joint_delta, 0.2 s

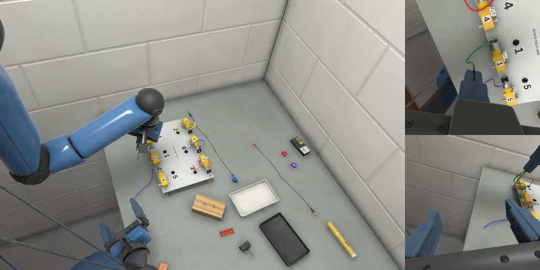R joints -33 -21 93 79 -59 57, 223 103 121, -9 95 -31, 90 21 37, 94. L joints 10 -9 115 -12 -112 44, 343 305 146, -13 17 -98, 84 -51 -20, 1. Torso joints 830. Base. Camera 238 -298 983, 29 54 -79, 92 -38 8

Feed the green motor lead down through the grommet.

L458510496444513592499 B500500500
